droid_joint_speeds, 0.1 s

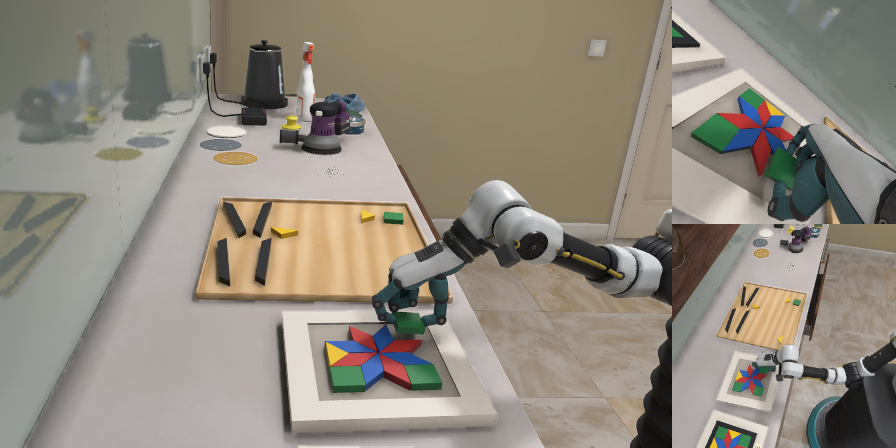R joints 21 -8 93 -17 -72 12, 563 -209 37, 9 -2 -100, 97 -22 9, 24, tips 16 20 106, 17 73 107, 6 45 62, -10 42 56, -22 42 51. Torso joints 447. Base. Camera 969 542 548, -32 -86 -38, -94 33 6

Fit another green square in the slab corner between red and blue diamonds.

[0.02, 0.02, -0.10, 0.01, -0.01, 0.02, 0.91, 0.000, 0.000, 0.000, 0.000, 0.000, 0.000, 0.000, 0.000, 0.000, 0.000, 0.000, 0.000, 0.000, 0.000, 0.000, 0.000, 0.000, 0.000, 0.00]
